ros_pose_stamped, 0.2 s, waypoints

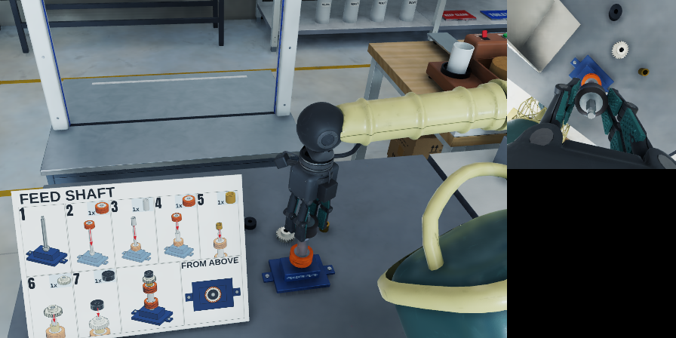R 521 -249 162, 0 0 -100, 0 -100 0, 48. Base. Camera 42 306 850, 60 -51 -61, -62 -78 4
pose: {position: {x: 0.5210, y: -0.2487, z: 0.1620}, orientation: {x: -1.000, y: -0.002, z: -0.001, w: 0.002}}
gripper: {position: 0.0475}
base: {forward: 0.0000, left: 0.0000, turn_left: 0.000}

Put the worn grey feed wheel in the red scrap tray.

pose: {position: {x: 0.5210, y: -0.2487, z: 0.2052}, orientation: {x: -1.000, y: -0.001, z: -0.002, w: 0.000}}
gripper: {position: 0.0384}
base: {forward: 0.0001, left: 0.0000, turn_left: 0.000}
